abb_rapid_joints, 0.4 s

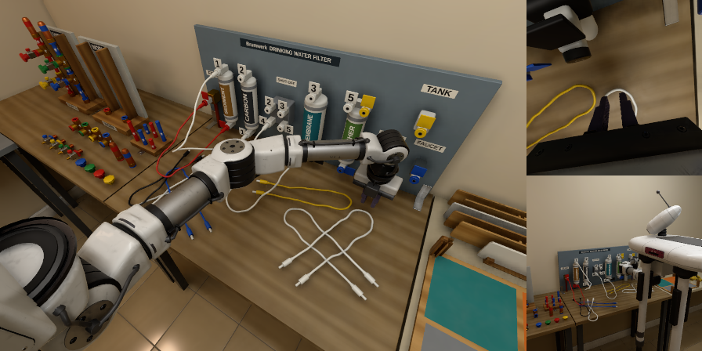R joints -5 84 87 60 -80 -86 -52, 855 -285 61, 9 -1 -100, -6 -100 1, 19. Torso joints 666. Base. Camera 294 -296 684, 57 39 -72, 54 -84 -4
MoveAbsJ [-4.5,84.3,87.4,59.7,-79.7,-85.7,-52.0], vmax, fine, tool0;
g_MoveTo 19.4;
Set_torso [665.6];
Set_base [0.0,0.0,0.0];

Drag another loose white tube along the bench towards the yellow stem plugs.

MoveAbsJ [-5.5,84.2,88.1,59.9,-82.1,-83.7,-26.3], vmax, fine, tool0;
Set_torso [664.0];
Set_base [0.1,0.0,0.0];
